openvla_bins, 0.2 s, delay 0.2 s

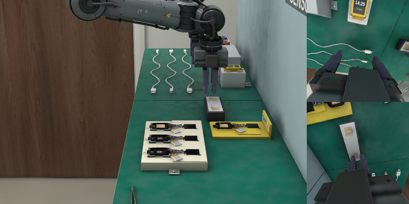R 167 -40 1409, 1 94 35, -100 0 4, 14. L 140 -153 1582, 1 94 35, -3 35 -94, 94. Base. Camera 521, -1 -94 -35

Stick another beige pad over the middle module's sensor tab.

128 128 128 128 128 128 37 128 128 128 128 128 128 255 128 128 128
